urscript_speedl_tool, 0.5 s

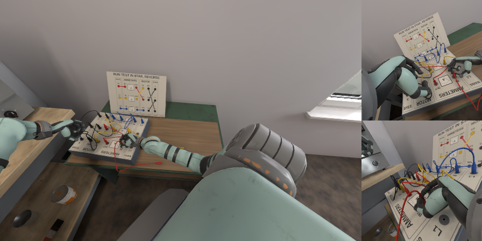R -299 590 334, -87 39 -30, -33 -1 94, 0, tips 15 30 89, 16 45 91, 5 38 53. L -403 459 299, 38 93 1, 4 0 -100, 11, tips 14 -22 90, 14 -57 92, 6 -36 62. Base. Head -46 46. Camera 698, 4 75 66, 100 -5 0

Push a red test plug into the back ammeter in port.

speedl(in_tool([-0.011, -0.002, 0.009, 0.00, 0.00, 0.00]), a=5) # right
rq_move(228) # right
set_thumb([-0.002, -0.021, 0.007]) # right
set_index([-0.004, 0.027, 0.005]) # right
set_middle([0.000, -0.001, 0.015]) # right
speedl(in_tool([0.001, 0.000, 0.000, 0.00, 0.00, 0.00]), a=5) # left
rq_move(219) # left
set_thumb([0.000, 0.000, 0.000]) # left
set_index([0.000, 0.000, 0.000]) # left
set_middle([0.000, 0.000, 0.000]) # left
set_base([0.000, 0.000, 0.000])
set_head([0.00, 0.00])
